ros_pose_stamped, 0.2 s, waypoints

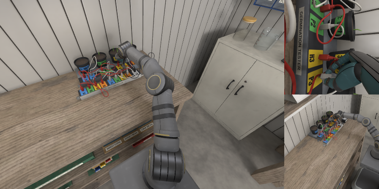R 716 -149 66, 26 -49 -83, 86 51 -3, 0, tips 9 31 104, 17 49 105, 5 38 52. Base. Head -30 49. Camera 6 119 570, 57 -34 -75, -51 -86 0
pose: {position: {x: 0.7158, y: -0.1487, z: 0.0664}, orientation: {x: 0.472, y: 0.833, z: -0.154, w: 0.244}}
gripper: {position: 0.0000}
thumb: {thumb_x: 0.0095, thumb_y: 0.0313, thumb_z: 0.1038}
index: {index_x: 0.0168, index_y: 0.0488, index_z: 0.1053}
middle: {middle_x: 0.0055, middle_y: 0.0381, middle_z: 0.0524}
base: {forward: 0.0000, left: 0.0000, turn_left: 0.000}
head: {pan: -0.532, tilt: 0.849}

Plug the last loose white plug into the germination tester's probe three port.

pose: {position: {x: 0.7148, y: -0.1505, z: 0.0590}, orientation: {x: 0.470, y: 0.834, z: -0.158, w: 0.240}}
thumb: {thumb_x: 0.0151, thumb_y: 0.0500, thumb_z: 0.0963}
index: {index_x: 0.0169, index_y: 0.0307, index_z: 0.0972}
middle: {middle_x: 0.0054, middle_y: 0.0382, middle_z: 0.0524}
base: {forward: 0.0000, left: -0.0001, turn_left: 0.000}
